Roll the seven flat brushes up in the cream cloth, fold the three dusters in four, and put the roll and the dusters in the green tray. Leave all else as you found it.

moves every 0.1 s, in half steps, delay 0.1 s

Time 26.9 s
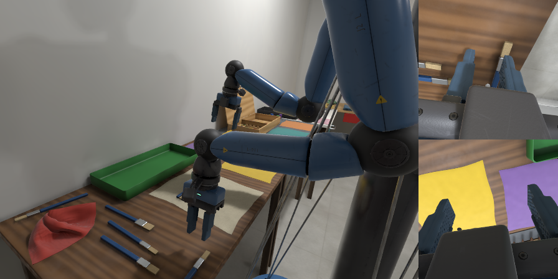C518 R516558481488599507417486553094e588529440 L496599356492599487585500448034e571521330

L501518462497500502500
L502518479497500502500
L501520492
L499520496
L500520497
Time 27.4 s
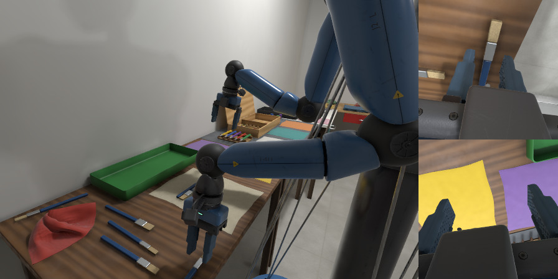C518 R516558481488599507417486553094e588529440 L496604349490598485586501448034e573520333

L500520497
L500518497
L502514499
L502508499
L500504500
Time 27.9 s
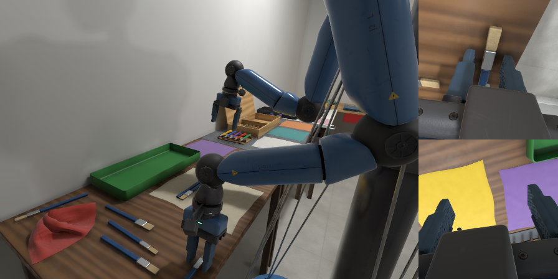C518 R516558481488599507417486553094e588529440 L496609348490598485586501448034e572521334

hold
hold
L500498500500500500466
hold
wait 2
L500500500
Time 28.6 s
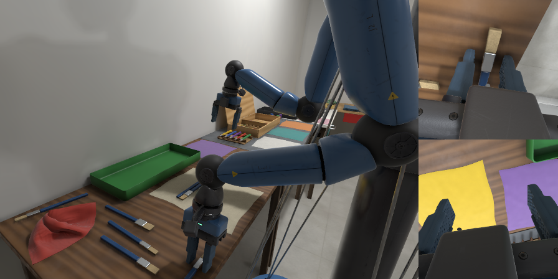C518 R516558481488599507417486553094e588529440 L496610348490598485586501448030e572521334

hold
hold
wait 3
L500494500
L500486503
L500476503
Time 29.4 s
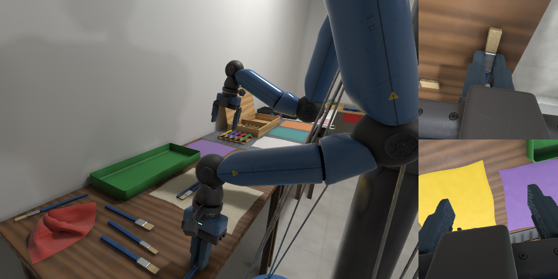C518 R516558481488599507417486553094e588529440 L496609348490598485586501448013e572521334

L500470503
L499470506
L500474507
L501478514
L501482524
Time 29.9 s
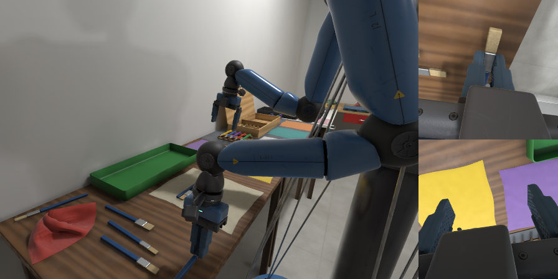C518 R516558481488599507417486553094e588529440 L496601351490598485586501448013e573520331

L501486539
L501486552
L503486565
L505486574
L504488582
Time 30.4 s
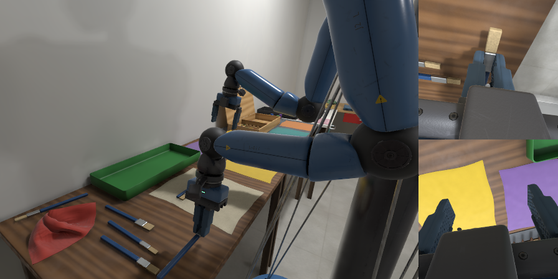C518 R516558481488599507417486553094e588529440 L497597366490598485586501448013e562523323

L505490586
L505492591
L505492591
L506494588
L506496585
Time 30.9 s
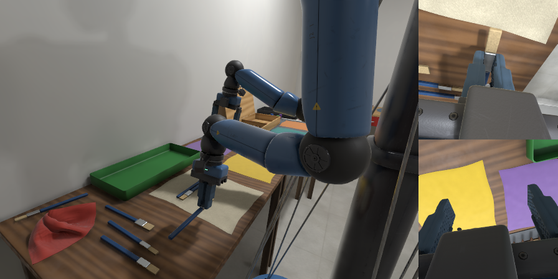C518 R516558481488599507417486553094e588529440 L499595390490598485586501448013e545528331

L505500586
L505502594502502499500
L507506600
L506508605
L506510608
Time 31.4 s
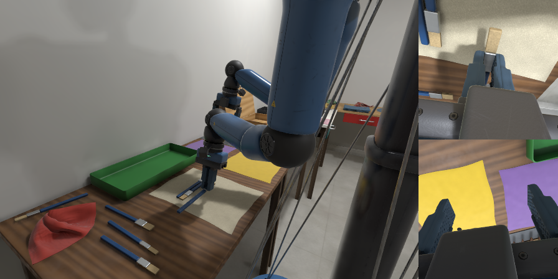C518 R516558481488599507417486553094e588529440 L501596417490598485585501448013e534529351

L506510605502502499500
L505512594
L505512581502502499500
L503512560
L503512540500502500500
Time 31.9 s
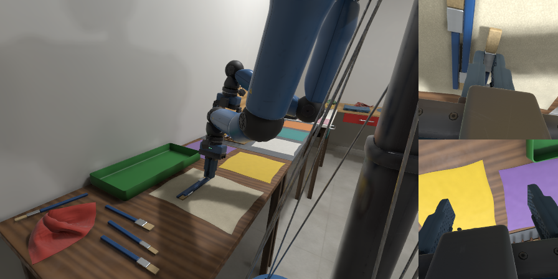C518 R516558481488599507417486553094e588529440 L502600441491599485584500446013e528524374

L501514522
L500514510
L500516503
L500516503
L498516501
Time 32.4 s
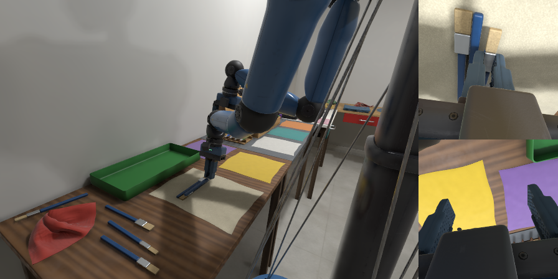C518 R516558481488599507417486553094e588529440 L502604444491598485584500446013e527522379

L500516503
L501512502
L500506500
L500502500
L500500500500500500510
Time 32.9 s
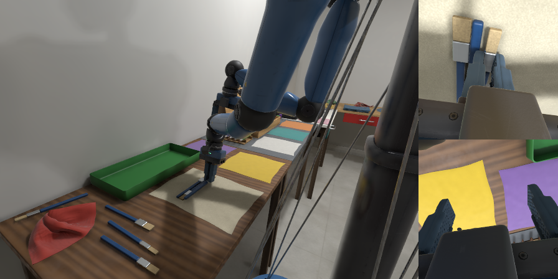C518 R516558481488599507417486553094e588529440 L502607444491598485584500446013e527522380

L500498500500500500506
hold
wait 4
L500500500
hold
hold
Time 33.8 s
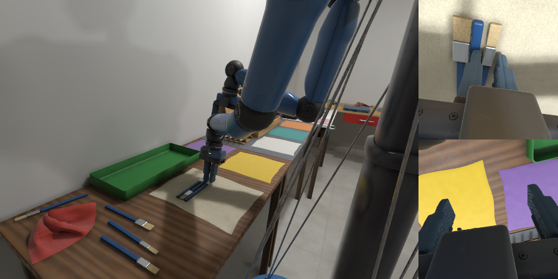C518 R516558481488599507417486553094e588529440 L502607444491598485584500446019e527522380

L500490500
L500478500
L500472500
L500472497500498500503
L497478492503492500500
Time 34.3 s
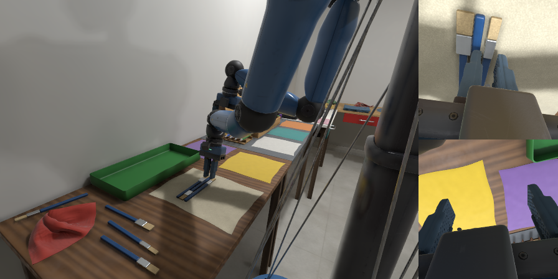C518 R516558481488599507417486553094e588529440 L502601444491599486584500446019e528523378

L494484485504484499504
L487486472504478499500
L480488463504474499506
L474488452506472498500
L469490441507470500500
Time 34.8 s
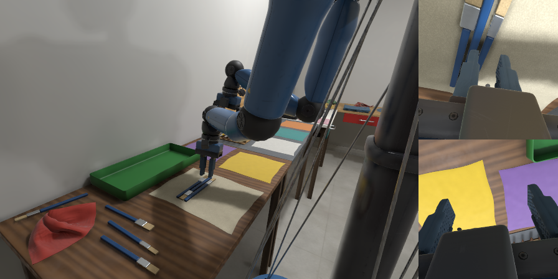C518 R516558481488599507417486553094e588529440 L498598438494599488593501463025e528525371

L464492435507468500500
L461490431506468498504
L459492425506468498500
L458494424507466500500
L459494425507466500500
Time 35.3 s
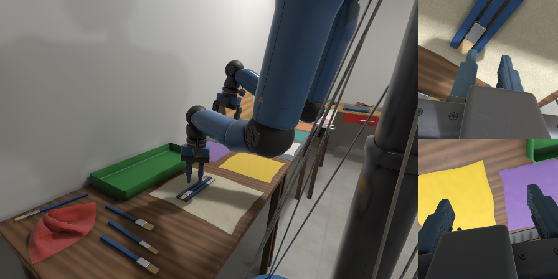C518 R516558481488599507417486553094e588529440 L487595417499600495600501496029e531529353

L461496427506468501503
L461498431506468501500
L464498435504468499500
L465500436503468500500
L464502435500468500500
